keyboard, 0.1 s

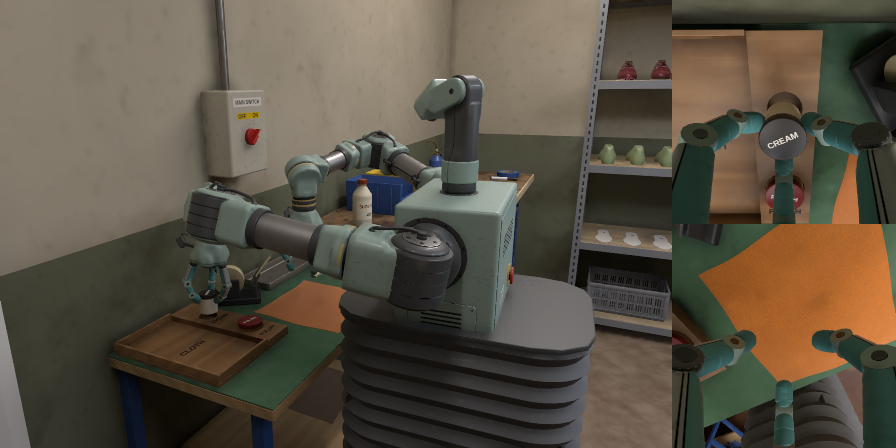R -84 447 1225, 0 100 1, 100 0 5, 58, tips 0 -37 147, 32 19 146, -32 19 146. L -318 491 1146, -12 99 6, -4 -6 100, 36, tips 0 26 146, 23 -14 146, -22 -13 146. Base. Camera 571, 0 27 96, 100 1 0

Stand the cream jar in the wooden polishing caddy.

L> x15
